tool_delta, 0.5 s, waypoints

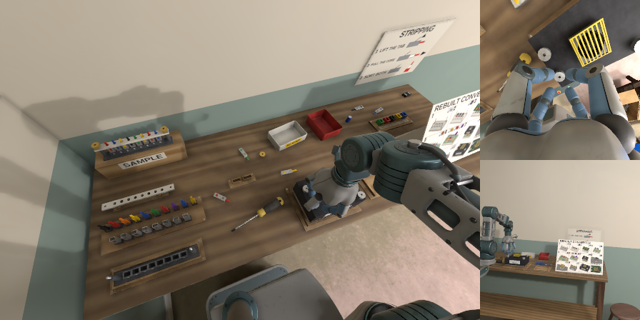R 242 562 207, 0 100 0, 54 0 -84, 35, tips 0 -27 158, 27 0 157, 0 27 157, -27 0 157. Base. Head 70 58. Camera 696, 0 85 53, 100 0 0

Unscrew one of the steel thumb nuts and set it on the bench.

R500500530500500500499t500500500i500500501m500500501r500500501 B500500500 E500500
